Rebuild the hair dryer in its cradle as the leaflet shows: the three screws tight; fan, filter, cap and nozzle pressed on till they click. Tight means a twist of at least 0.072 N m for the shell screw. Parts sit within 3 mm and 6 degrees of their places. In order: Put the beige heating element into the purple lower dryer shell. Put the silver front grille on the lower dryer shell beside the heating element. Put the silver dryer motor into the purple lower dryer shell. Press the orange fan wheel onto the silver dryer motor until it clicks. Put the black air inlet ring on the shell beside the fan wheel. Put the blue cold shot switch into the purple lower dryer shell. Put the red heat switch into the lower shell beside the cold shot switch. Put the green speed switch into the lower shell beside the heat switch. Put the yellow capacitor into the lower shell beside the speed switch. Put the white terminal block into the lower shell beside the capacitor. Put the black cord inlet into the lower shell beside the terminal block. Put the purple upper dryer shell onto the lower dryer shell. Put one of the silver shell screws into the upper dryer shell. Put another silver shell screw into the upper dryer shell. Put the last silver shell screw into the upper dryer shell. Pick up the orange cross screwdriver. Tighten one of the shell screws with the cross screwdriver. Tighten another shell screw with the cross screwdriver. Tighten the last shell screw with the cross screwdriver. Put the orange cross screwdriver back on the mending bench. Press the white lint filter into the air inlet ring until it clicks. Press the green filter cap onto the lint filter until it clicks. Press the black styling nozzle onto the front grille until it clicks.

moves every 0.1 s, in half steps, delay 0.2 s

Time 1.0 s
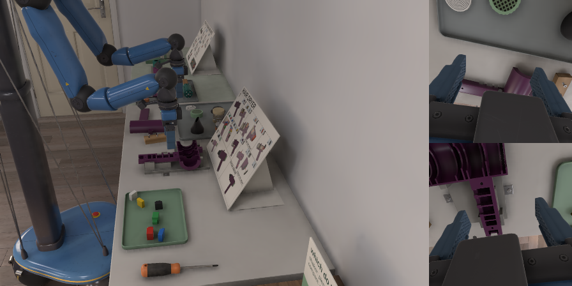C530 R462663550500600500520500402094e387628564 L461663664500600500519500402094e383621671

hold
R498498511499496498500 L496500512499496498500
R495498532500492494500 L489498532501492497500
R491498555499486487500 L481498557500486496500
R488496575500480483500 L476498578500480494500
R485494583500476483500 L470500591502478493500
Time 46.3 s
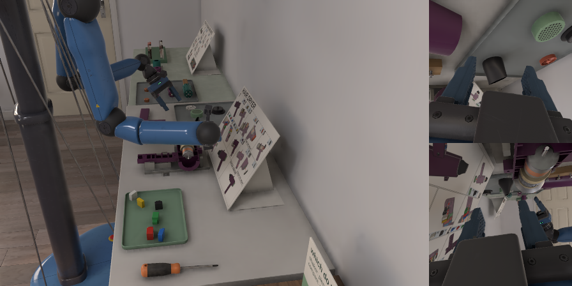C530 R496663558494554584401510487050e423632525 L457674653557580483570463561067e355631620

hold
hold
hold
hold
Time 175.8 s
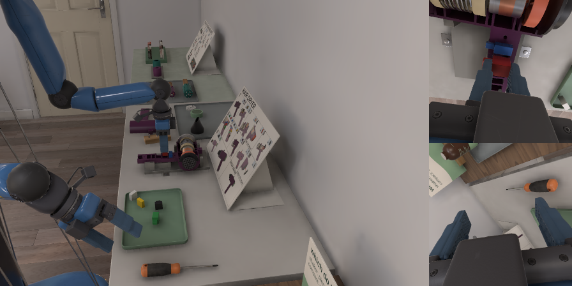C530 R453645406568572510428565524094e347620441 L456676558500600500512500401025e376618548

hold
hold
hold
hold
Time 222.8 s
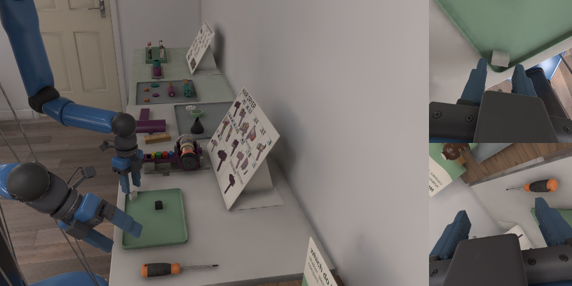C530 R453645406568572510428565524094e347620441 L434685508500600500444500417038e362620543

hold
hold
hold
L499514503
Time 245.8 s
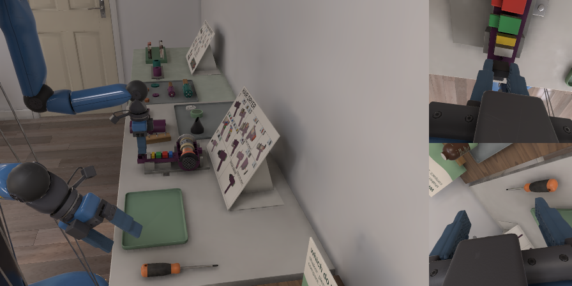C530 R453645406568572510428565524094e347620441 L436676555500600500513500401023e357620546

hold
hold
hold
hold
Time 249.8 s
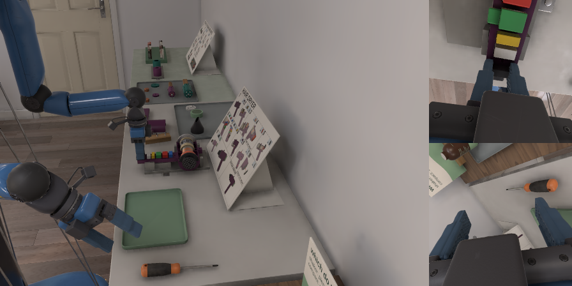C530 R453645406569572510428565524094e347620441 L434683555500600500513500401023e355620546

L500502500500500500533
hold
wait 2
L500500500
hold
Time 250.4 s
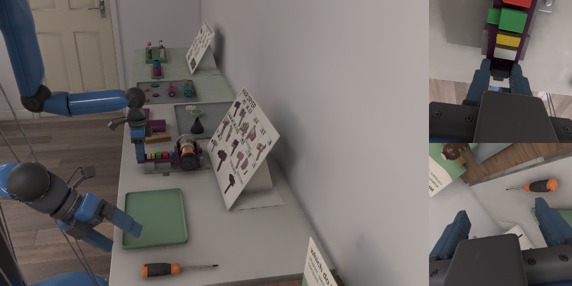C530 R453645406568572510428565524094e347620441 L434683555500600500513500401044e355620546

hold
L498484501
L499462503500502500500
L497454527500514500500
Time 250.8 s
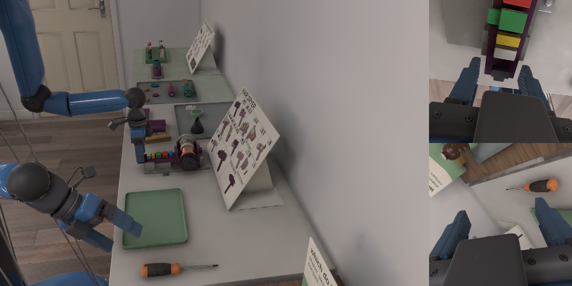C530 R453645406568572510428565524094e347620441 L434681555500600500513500401056e355620546

L493456560500528500500
L488466586500540500500
L486478597500546500500
L486490604500548500500
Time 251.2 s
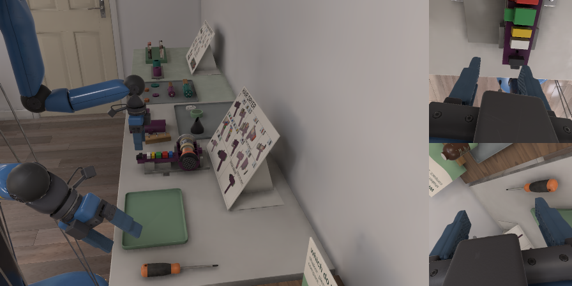C530 R453645406569572510428565524094e347620441 L433672566500600500493500400056e355620546

L487498606502550499500
L484504605503550501500
L486506604503550501500
L487508606502550499500
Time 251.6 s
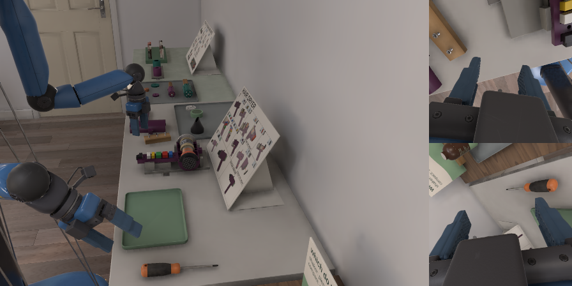C530 R453645406569572510428565524094e347620441 L429671589500600499457499410056e361620548

L485510606502550499500
L484512605503550501500
L487512606503550501500
L486512604502548499500
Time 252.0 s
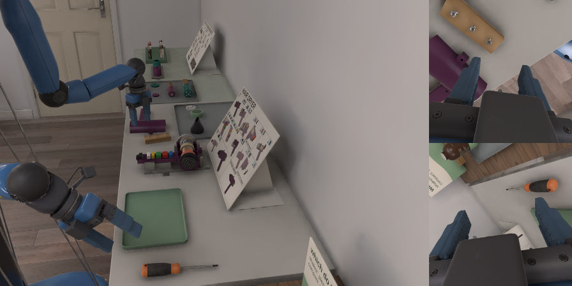C530 R453645406569572510428565524094e347620441 L426673612500600499427500432056e368619557

L486512604502548499500
L486512604502550499500
L486514604502550499500
L487524595503544501500
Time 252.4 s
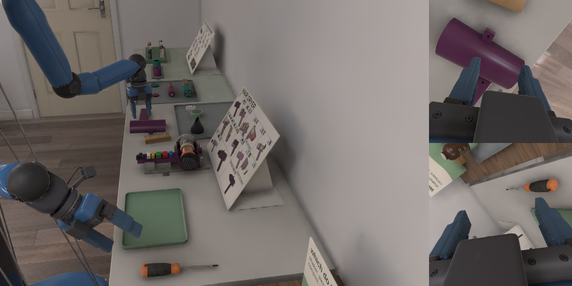C530 R453645406568572510428565524094e347620441 L423676634500600499407500464056e375615571

L488536582503538501500
L492542552502524499500
L499540520
L501526502502502499500
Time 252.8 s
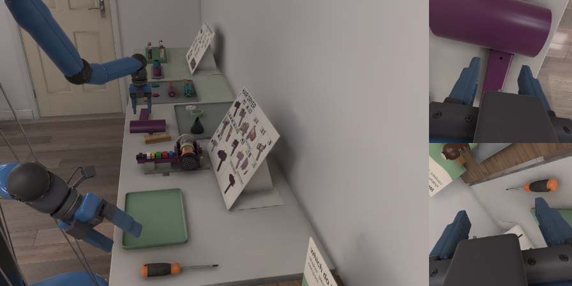C530 R453644406568572510428565524094e347620441 L420684651500600499400500490056e380608585

hold
hold
hold
L500502500
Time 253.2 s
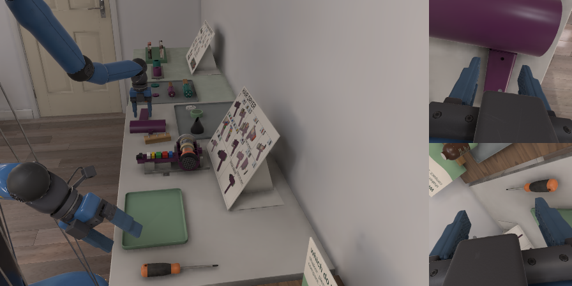C530 R453645406568572510428565524094e347620441 L420687651500600500400500491056e380608585

hold
hold
hold
hold
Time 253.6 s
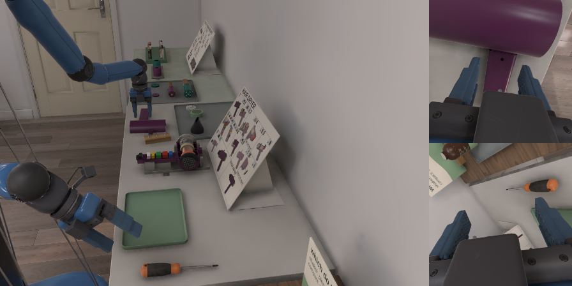C530 R453645406568572510428565524094e347620441 L420687651500600500400500491056e380608585

hold
hold
hold
hold
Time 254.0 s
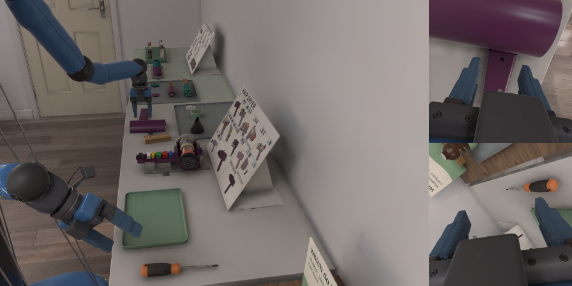C530 R453645406568572510428565524094e347620441 L420687651500600500400500491056e380608585

hold
hold
hold
hold
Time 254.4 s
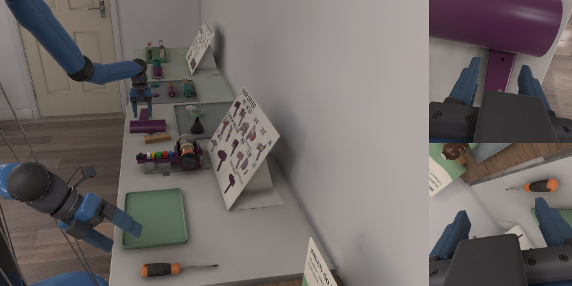C530 R453645406568572510428565524094e347620441 L420687651500600500400500491056e380608585

hold
hold
hold
hold
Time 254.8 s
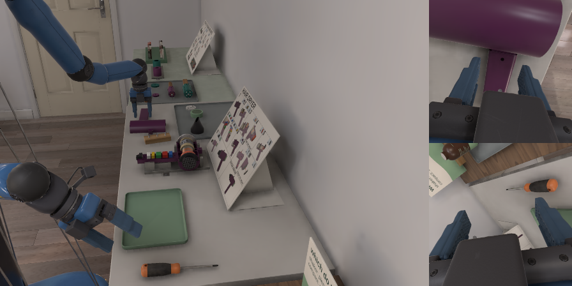C530 R453645406568572510428565524094e347620441 L420687651500600500400500491056e380608585

hold
hold
hold
hold
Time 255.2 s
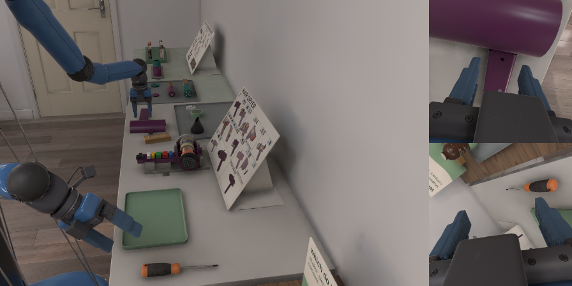C530 R453645406568572510428565524094e347620441 L420687651500600500400500491056e380608585

hold
hold
hold
hold
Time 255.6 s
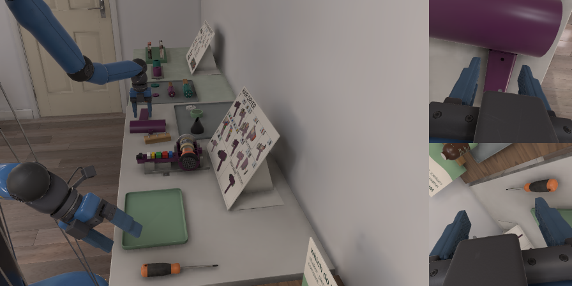C530 R453645406568572510428565524094e347620441 L420687651500600500400500491056e380608585

hold
hold
hold
hold
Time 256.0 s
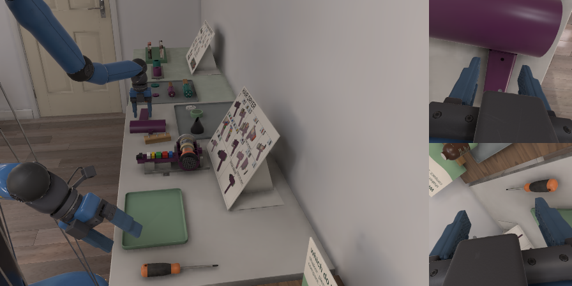C530 R453645406568572510428565524094e347620441 L420687651500600500400500491056e380608585

hold
hold
hold
hold
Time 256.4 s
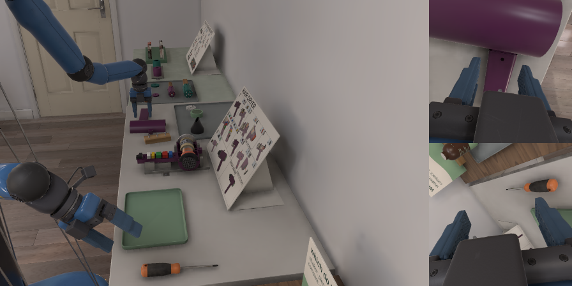C530 R453645406568572510428565524094e347620441 L420687651500600500400500491056e380608585

hold
hold
hold
hold
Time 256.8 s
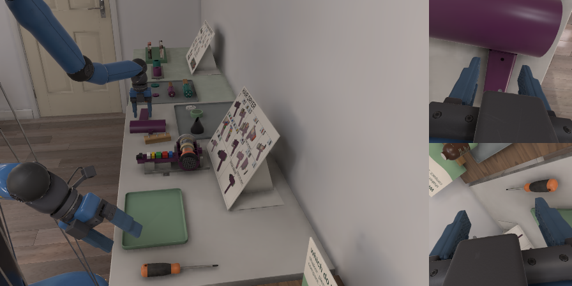C530 R453645406568572510428565524094e347620441 L420687651500600500400500491056e380608585

hold
hold
hold
hold
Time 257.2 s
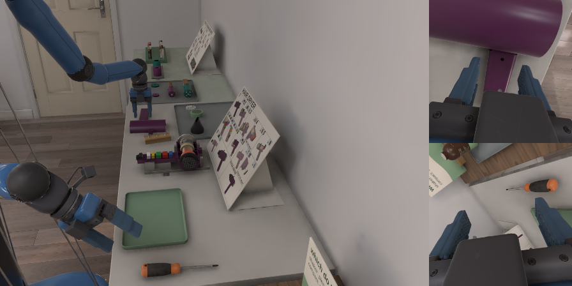C530 R453645406568572510428565524094e347620441 L420687651500600500400500491056e380608585

hold
hold
hold
hold
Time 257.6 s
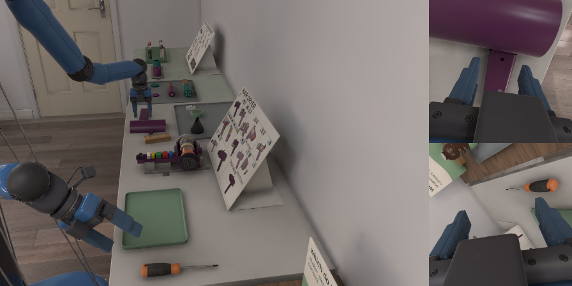C530 R453645406568572510428565524094e347620441 L420687651500600500400500491056e380608585

hold
hold
hold
hold
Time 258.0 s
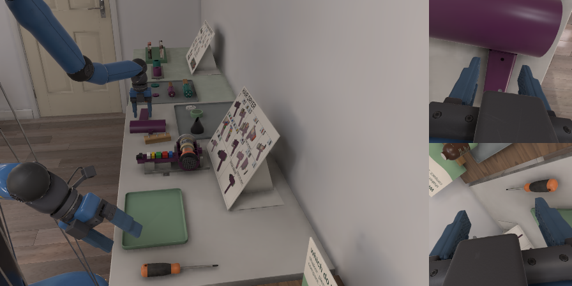C530 R453645406568572510428565524094e347620441 L420687651500600500400500491056e380608585

hold
hold
hold
hold
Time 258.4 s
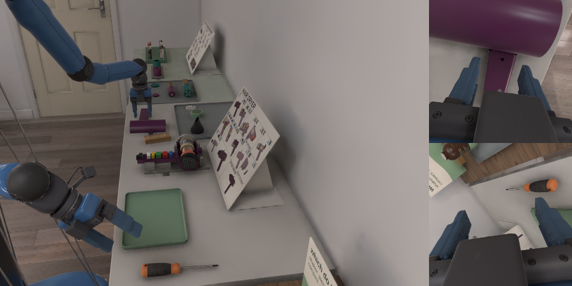C530 R453645406568572510428565524094e347620441 L420687651500600500400500491056e380608585

hold
hold
hold
hold
hold
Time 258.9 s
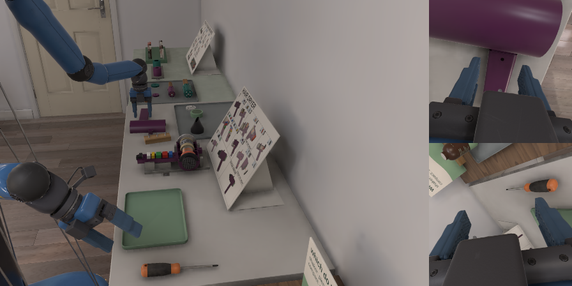C530 R453645406568572510428565524094e347620441 L420687651500600500400500491056e380608585

hold
hold
hold
hold
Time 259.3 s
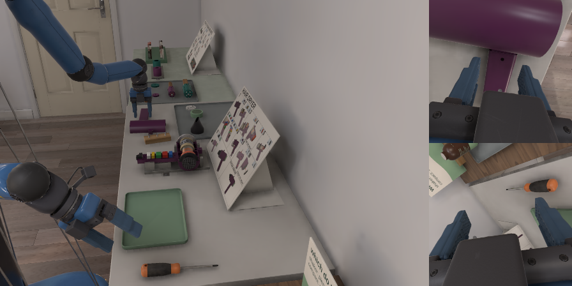C530 R453645406568572510428565524094e347620441 L420687651500600500400500491056e380608585

hold
hold
hold
hold
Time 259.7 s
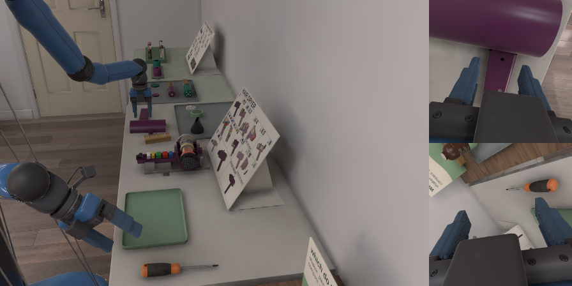C530 R453645406568572510428565524094e347620441 L420687651500600500400500491056e380608585

hold
hold
hold
hold
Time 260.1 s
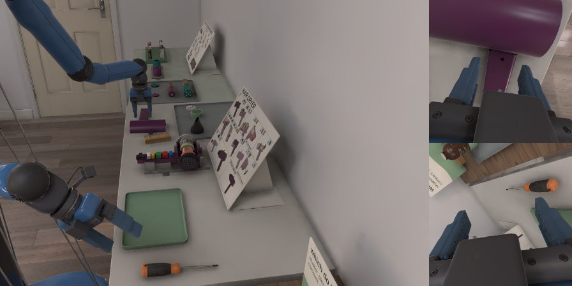C530 R453645406568572510428565524094e347620441 L420687651500600500400500491056e380608585

hold
hold
hold
hold
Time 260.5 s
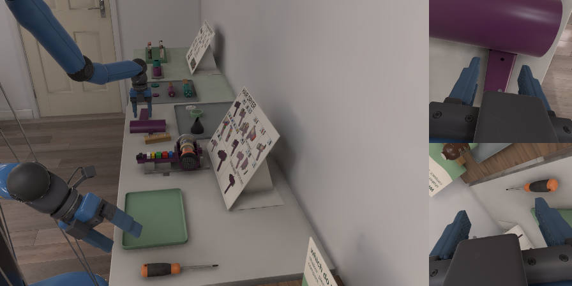C530 R453645406568572510428565524094e347620441 L420687651500600500400500491056e380608585

hold
hold
hold
hold
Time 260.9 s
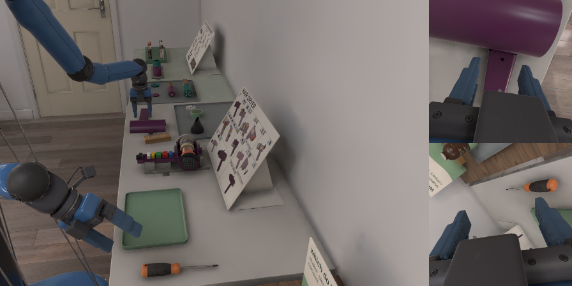C530 R453645406568572510428565524094e347620441 L420687651500600500400500491056e380608585

hold
hold
hold
hold
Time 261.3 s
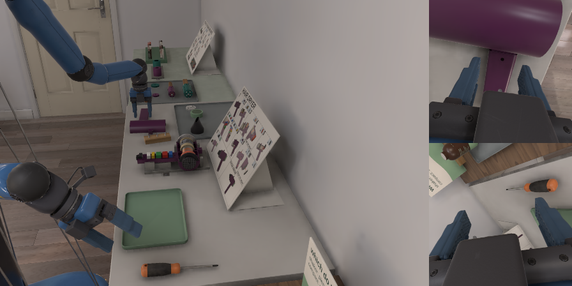C530 R453645406568572510428565524094e347620441 L420687651500600500400500491056e380608585

hold
hold
hold
hold
